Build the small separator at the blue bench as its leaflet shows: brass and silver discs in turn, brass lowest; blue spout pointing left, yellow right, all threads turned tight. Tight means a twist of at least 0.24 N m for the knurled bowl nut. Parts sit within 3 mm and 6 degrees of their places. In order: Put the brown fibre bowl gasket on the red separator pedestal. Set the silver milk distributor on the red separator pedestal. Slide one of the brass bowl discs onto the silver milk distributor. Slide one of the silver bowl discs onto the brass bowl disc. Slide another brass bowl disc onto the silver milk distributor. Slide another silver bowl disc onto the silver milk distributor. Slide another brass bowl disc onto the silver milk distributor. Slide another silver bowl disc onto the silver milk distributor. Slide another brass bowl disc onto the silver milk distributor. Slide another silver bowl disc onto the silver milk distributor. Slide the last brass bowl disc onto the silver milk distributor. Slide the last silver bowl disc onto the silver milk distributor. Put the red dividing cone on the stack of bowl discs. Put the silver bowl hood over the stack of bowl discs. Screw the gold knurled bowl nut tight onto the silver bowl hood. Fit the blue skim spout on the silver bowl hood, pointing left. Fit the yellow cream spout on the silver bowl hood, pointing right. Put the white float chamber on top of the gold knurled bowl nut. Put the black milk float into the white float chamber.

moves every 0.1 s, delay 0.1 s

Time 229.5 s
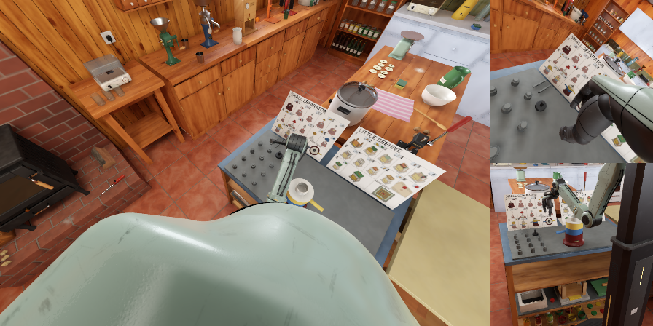C557 R562681386502600504547496588028t519524649i519590650m508552590r486549579e522658279

R495524541502497499500i501495499m500500499
R495531538502497499500t500499500i499499500m500501500
R495536533t500502500i500497500
R496540524502498499500i499499500
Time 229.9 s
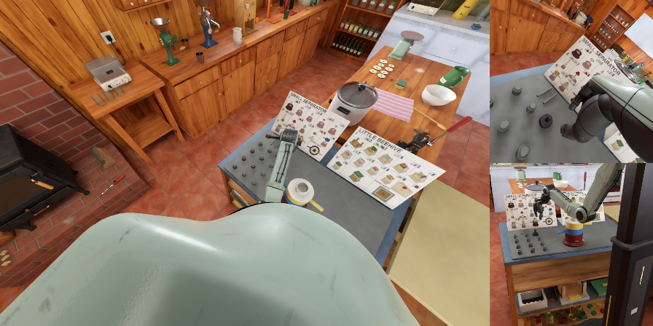C557 R559695405502600504543495590021t519528649i520584650m508553589r486549579e523652292

R498542515t501509498i501492498m500500498r500500498
R499536508t500502500i500498500m500499500r500500501
R500527503502500500500t500503499i500497500r500499500
R501515500t501506499i501494499m500500498r500500498
